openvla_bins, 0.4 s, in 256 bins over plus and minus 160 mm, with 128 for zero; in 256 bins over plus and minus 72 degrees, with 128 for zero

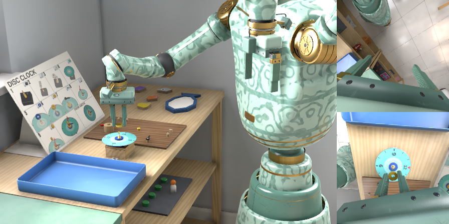R -167 35 1910, 3 94 35, -100 0 7, 24. L 229 -79 1399, 3 93 35, 40 32 -86, 110. Base. Camera 825, -3 -93 -36

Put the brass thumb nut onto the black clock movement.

127 132 125 128 128 128 0 128 128 128 128 128 128 255 128 128 128
